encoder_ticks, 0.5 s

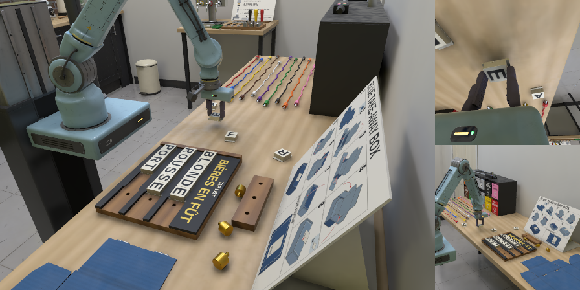R joints -16 35 6 120 -15 30 -68, 467 154 48, 0 0 -100, -100 4 0, 35. Torso joints 511. Base. Camera 868 -736 473, -34 80 -49, 93 38 -4
1861,2441,2111,3413,1877,2388,1277,35,511,0,0,2048

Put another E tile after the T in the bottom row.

1914,2390,2065,3448,1943,2404,1366,0,511,0,0,2048
